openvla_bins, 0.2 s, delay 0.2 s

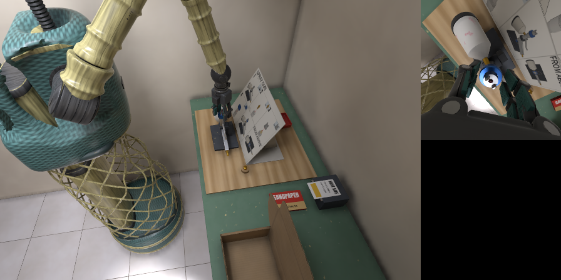R 58 -131 1183, 6 64 76, 74 49 -47, 52. Base. Camera 1014, -6 -64 -76

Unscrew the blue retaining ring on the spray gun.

128 128 128 128 128 128 75 128 128 128
